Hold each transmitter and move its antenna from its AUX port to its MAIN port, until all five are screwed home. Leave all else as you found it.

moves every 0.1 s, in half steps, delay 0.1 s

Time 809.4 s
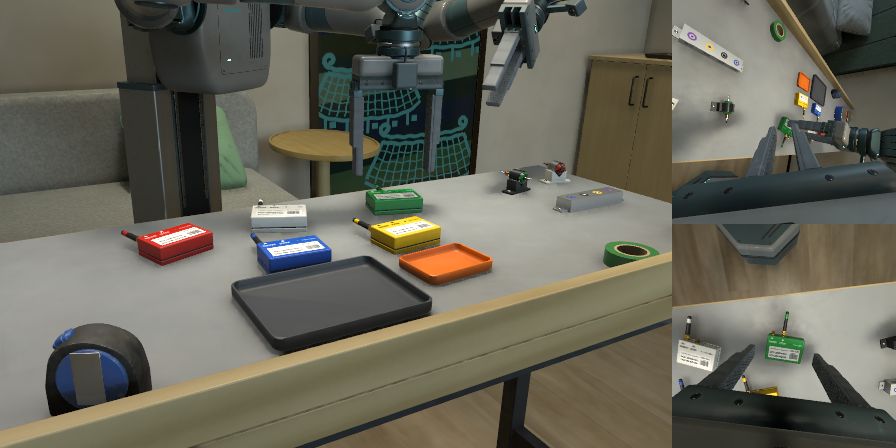C519 R521559477500600499598500522106e436484467 L563532502457566438464424445027e544504614

hold
hold
hold
hold
R501518503
R501540503502498501500
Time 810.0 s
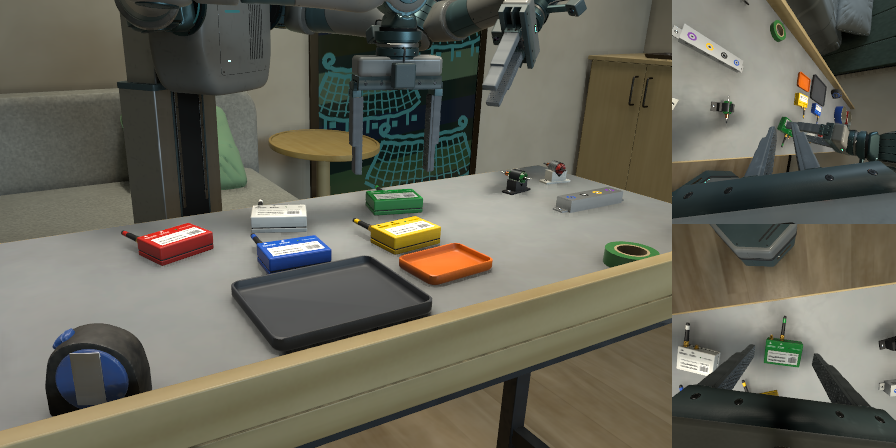C519 R520559479500600499598500520106e436484468 L563532502457566438464424445027e544504614

R501558503
R501562503
R499556504
R499544504501500498500
R499526504
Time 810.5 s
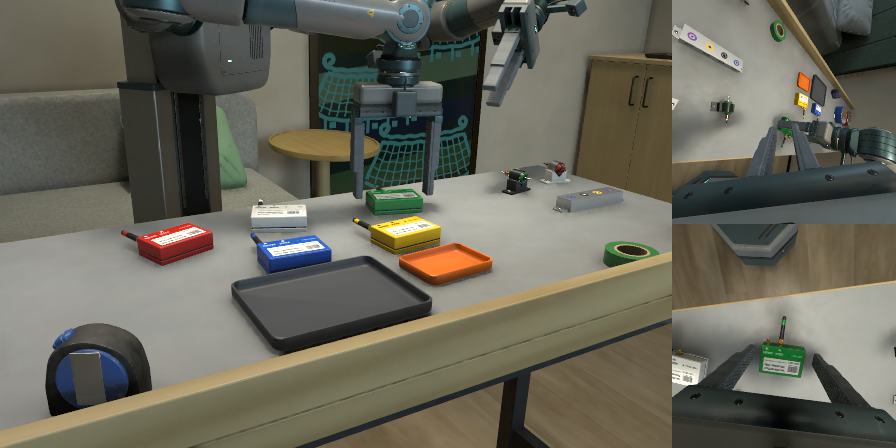C519 R521570479499600500598501521106e437489468 L563532502457566438464425445027e544504614

hold
hold
R499500502500500500460
R499498502500500500460
R499498502500500500464
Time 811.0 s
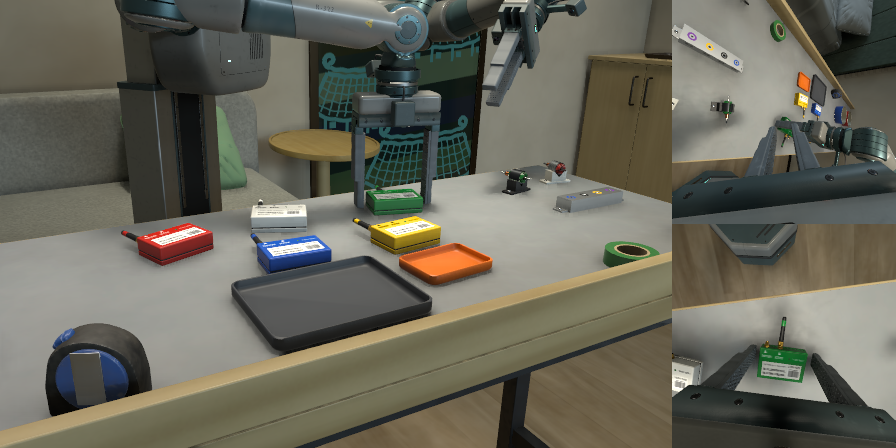C519 R521572479500600501598500521085e437491467 L563532502457566438464424445027e544504614

hold
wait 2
R499476502
R501450503
R512418507507508498500e505466504
R525402513516518497500
